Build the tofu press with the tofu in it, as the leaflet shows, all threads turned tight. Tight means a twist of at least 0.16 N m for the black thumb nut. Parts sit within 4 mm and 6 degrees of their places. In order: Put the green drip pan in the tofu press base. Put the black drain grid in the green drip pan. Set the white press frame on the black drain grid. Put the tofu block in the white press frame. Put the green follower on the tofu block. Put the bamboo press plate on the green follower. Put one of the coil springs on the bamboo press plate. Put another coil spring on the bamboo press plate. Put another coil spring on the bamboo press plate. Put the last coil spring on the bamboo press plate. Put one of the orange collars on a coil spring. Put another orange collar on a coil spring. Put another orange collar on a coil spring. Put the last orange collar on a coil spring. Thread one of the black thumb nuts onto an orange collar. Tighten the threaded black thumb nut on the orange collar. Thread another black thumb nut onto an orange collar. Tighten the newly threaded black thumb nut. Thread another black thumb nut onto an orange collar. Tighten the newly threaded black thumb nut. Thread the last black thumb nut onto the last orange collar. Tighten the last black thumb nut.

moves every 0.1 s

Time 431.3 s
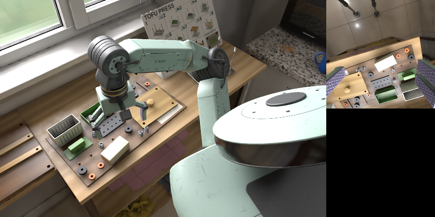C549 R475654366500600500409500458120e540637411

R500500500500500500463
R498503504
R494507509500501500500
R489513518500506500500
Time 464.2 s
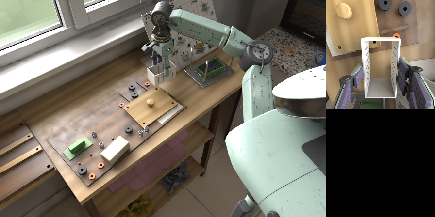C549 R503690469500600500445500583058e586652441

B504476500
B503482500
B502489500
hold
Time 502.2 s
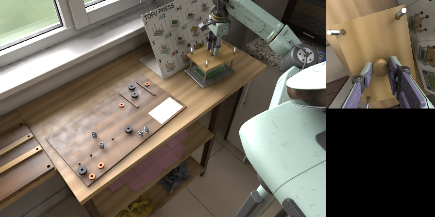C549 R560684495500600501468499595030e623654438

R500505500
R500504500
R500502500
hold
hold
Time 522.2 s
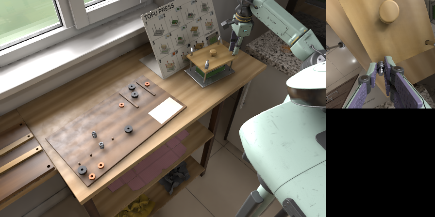C549 R584684495500600500486500599014e637653429

hold
R500501500
hold
hold
R500500500500500500511
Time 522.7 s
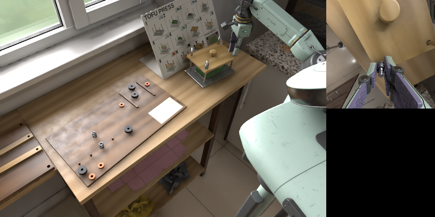C549 R584685495500600500486500599014e638654429

hold
hold
hold
R500496500
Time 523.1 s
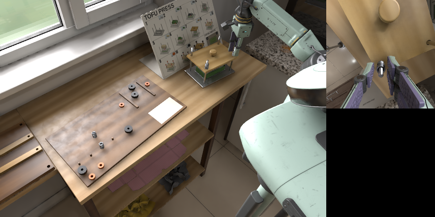C549 R584685495500600500486500599025e638654429

R500488499
R499476497
R497464494
R493461485500500500503
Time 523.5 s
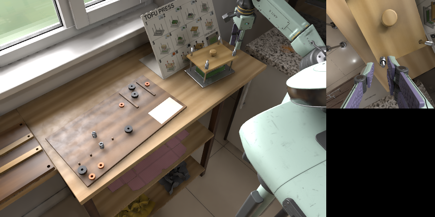C549 R583673493500600500486500599025e635649428

R488466472
R483479461
R477495456
R471506457
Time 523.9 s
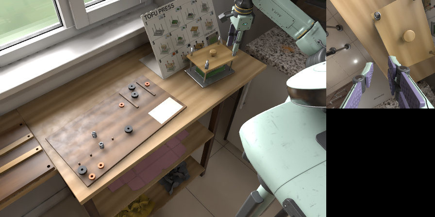C549 R574666476500600501486499599028e637643423

R465510460
R462511463
R459511465e490491501
R458511467e485498510
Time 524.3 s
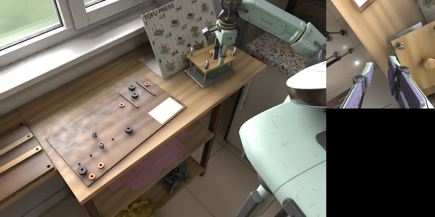C549 R560670462500600501486499599028e635640422

R457511468e481505519
R456512469e478504519
R456511469e473506522
R455511469e469504521
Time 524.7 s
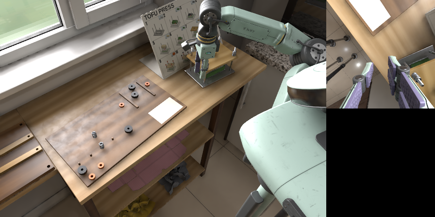C549 R539676446500600500486500599028e625642431

R456511471e466504520
R457510472e462506520
R455511471e457509521
R455511472e455508518
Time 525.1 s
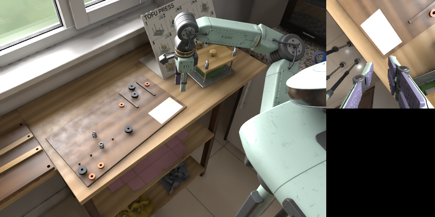C549 R519680433501600500486500599028e608644439

R454511472e454502511
R455510472e453504509
R456510472e450509508
R455510472e450505503
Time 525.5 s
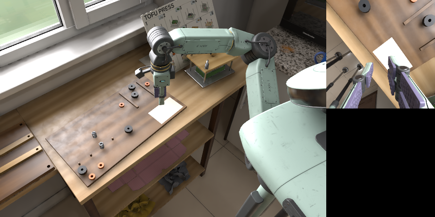C549 R499685420501600500486500599028e586646443

R455510472
R456510473e451505496
R455510473e448513496
R455511473e450509491
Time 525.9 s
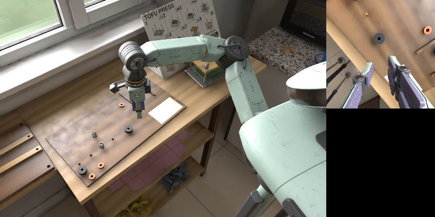C549 R480689408501600500486500599028e563649441

R456510473e454504485
R455510472
R455510473
R455510473
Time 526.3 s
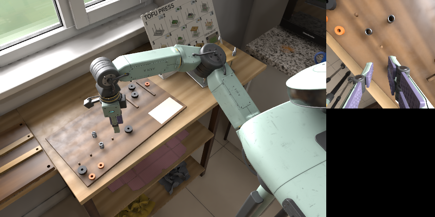C549 R460694395501600500486500599028e543651433

R458510475
R467512481
R479516488
R488514494
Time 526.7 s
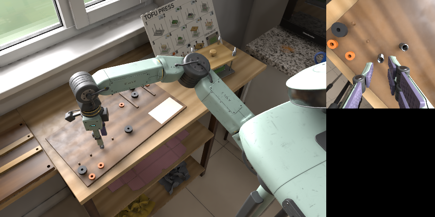C549 R448700387501600500486500599028e529654424

hold
hold
hold
R500500501
R500501501
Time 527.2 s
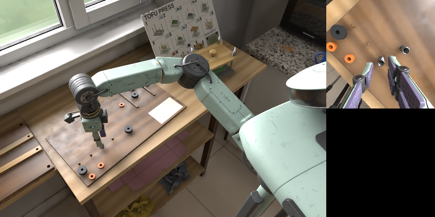C549 R447701387500600500486500599028e528654424

R500505501
R500509501
R501514500
R501516500
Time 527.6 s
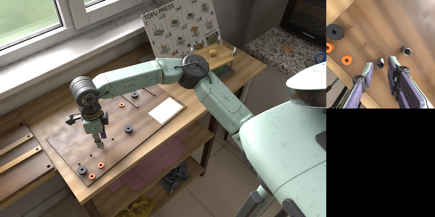C549 R447704387500600500486500599028e529656425

R500514500
R500510500
hold
R500501500
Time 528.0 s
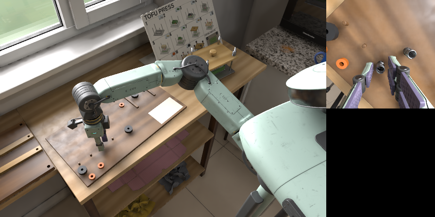C549 R447709387500600500486500599028e529658426

R500500500500500500482
hold
hold
hold
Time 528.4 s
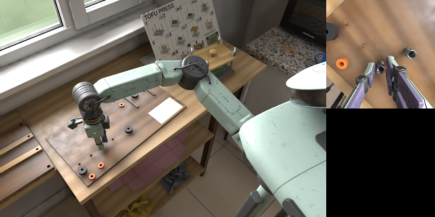C549 R447709387500600500486500599020e529658426

hold
hold
hold
R500500500500500500495
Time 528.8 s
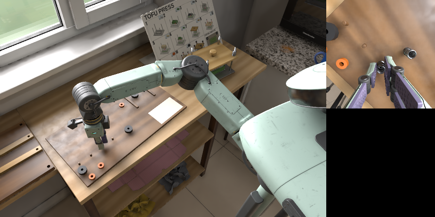C549 R447709387500600500486500599014e528658426

hold
hold
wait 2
R500492500
R501483502
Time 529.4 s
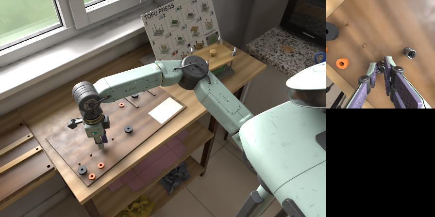C549 R447708387500600500486500599014e529657426

R509477509
R518477519
R527480529
R533487534
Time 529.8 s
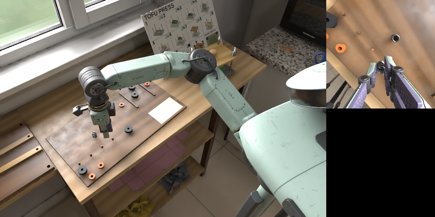C549 R453699393499600500486500599014e537653430

R536489537
R535490536
R535490537
R536490537
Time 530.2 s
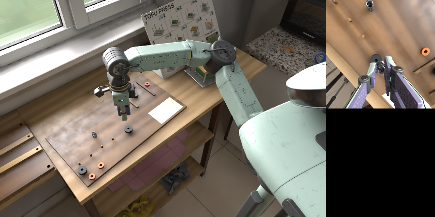C549 R470694411499600500486500599014e554651439

R536489537
R536489538
R535490537
R534490537
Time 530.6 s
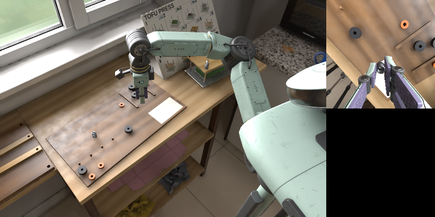C549 R486689428499600500486500599014e572651444

R535490536
R535489537
R535490536
R535490537
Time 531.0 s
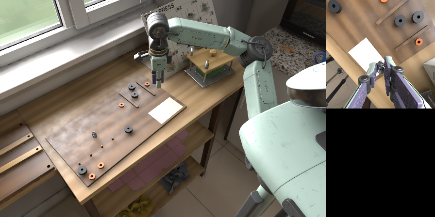C549 R501684444499600500486500599014e587652446

R535489537
R536489538
R536490537
R535490536e521496495
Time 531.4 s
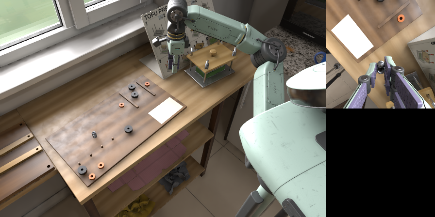C549 R517679461499600499486500599014e599653445

R535489536e521490492
R535489537e517492493
R536489538
R535490537
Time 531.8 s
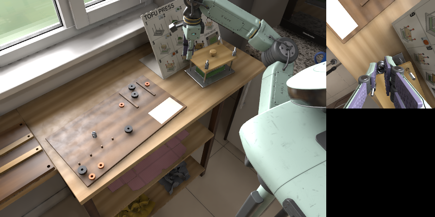C549 R530675475500600499486501599014e607650443

R535490537
R535490537
R535490537
R535490536e497490497
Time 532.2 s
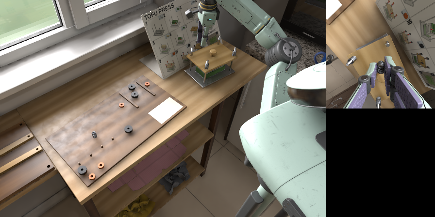C549 R548670494499600499486501599014e609650442

R535489536e493486495
R534489536e488487497
R532491535e482489500
R528494532e477491501
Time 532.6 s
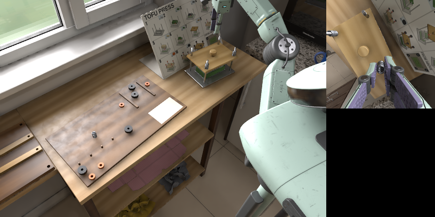C549 R563666510499600499486501599014e604645441

R521500524
R511507513
R504507506
R501504502
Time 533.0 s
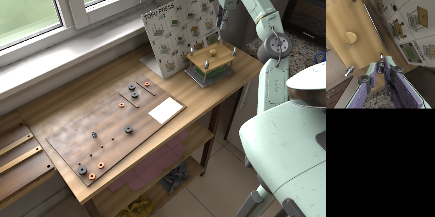C549 R569667517500600500486500599014e600645441

hold
hold
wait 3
R499499500
hold
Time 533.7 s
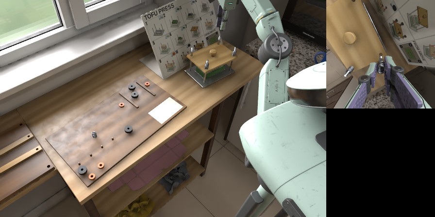C549 R569667517500600500486500599014e600645441

hold
hold
R500505499
R500511499
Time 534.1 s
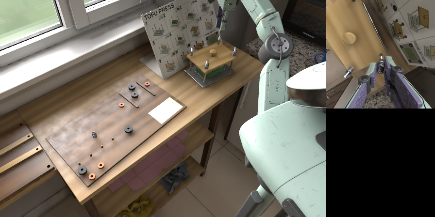C549 R569668517500600500486500599014e601645441

R500516500
R500519500
R500522500
R501523500
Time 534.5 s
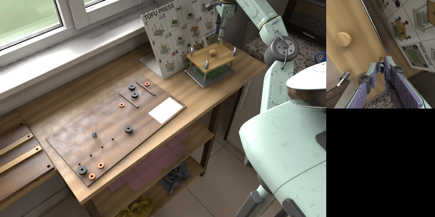C549 R569677517500600500486500599014e607649442

R500522500
R500519500
R500514500
R501509500
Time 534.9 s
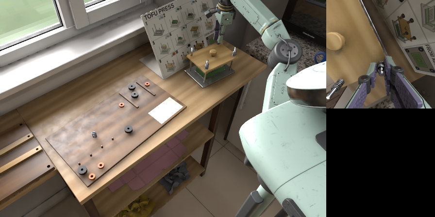C549 R569685517500600500486500599014e611652442

hold
R500501500
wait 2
R500500500500500500511
hold
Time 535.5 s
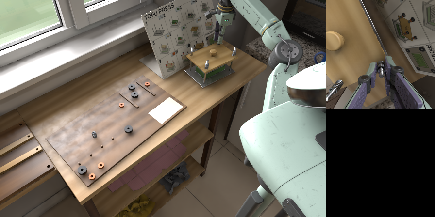C549 R569686517500600500486500599014e612653442

hold
hold
hold
hold
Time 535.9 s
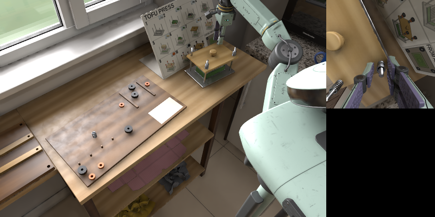C549 R569686517500600500486500599025e612653442

R499496500
R499488499
R499476497
R498464494
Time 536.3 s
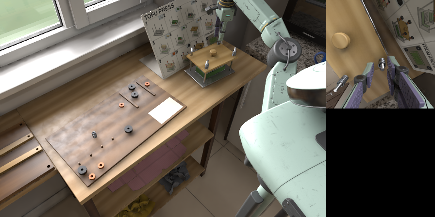C549 R569678516500600500486500599025e610650442

R494461484
R489466470
R485479460
R480496455
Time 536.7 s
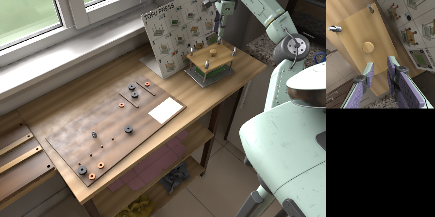C549 R563666502500600501486499599025e612643437

R474507455
R468510457
R463510460
R461511462
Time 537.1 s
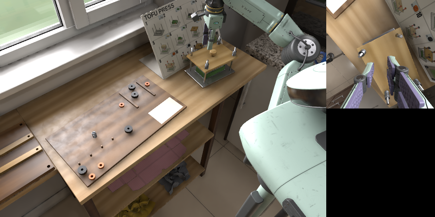C549 R549670483500600501486499599025e618641434

R460511464e491502506
R459511466e487507511
R458511467e483505510
R457511466
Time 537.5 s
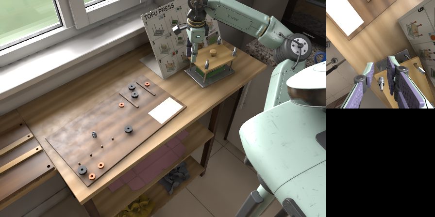C549 R532675468500600500486500599025e612642437

R457511466e475505511
R457511467e471510514
R458511469e470506510
R457510468
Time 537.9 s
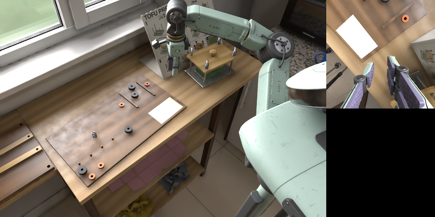C549 R513679453500600500486500599025e600644441

R457509469
R457510469e460510509
R457511469e458513509
R456511469
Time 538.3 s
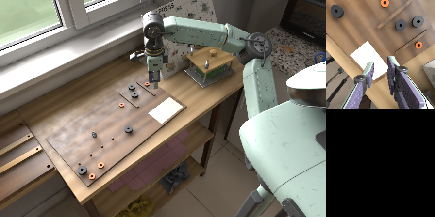C549 R496683441501600500486500599025e583646443

R456510469
R457510469
R457510470
R457510470
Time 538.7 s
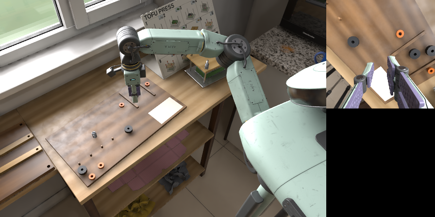C549 R475688425501600500487500599025e564646440

R457510469
R457510469
R456510469
R456510469
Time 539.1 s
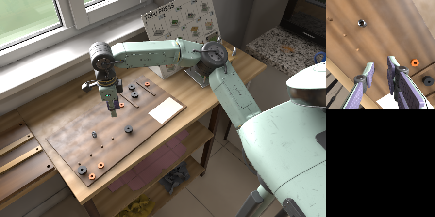C549 R456693411501600500486500599025e544648433

R458510470
R460510472
R468512478
R478516485
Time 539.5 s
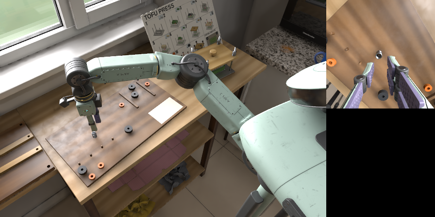C549 R440698399501600500486500599025e527652421

R490514494
hold
hold
R500499500
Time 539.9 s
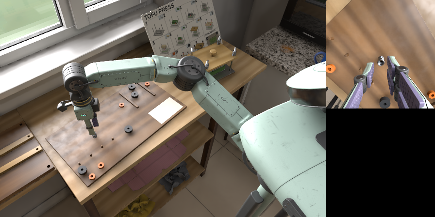C549 R439701399500600500486500599025e525654420

hold
R500503500
R500507501
R500512501
R500515500
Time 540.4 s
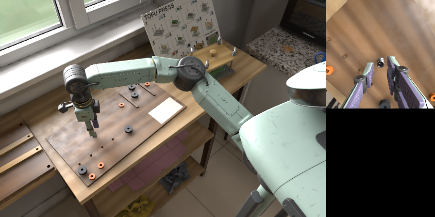C549 R439703399500600500486500599025e525655421

R500515500
R500512500
R500507500
R501503500
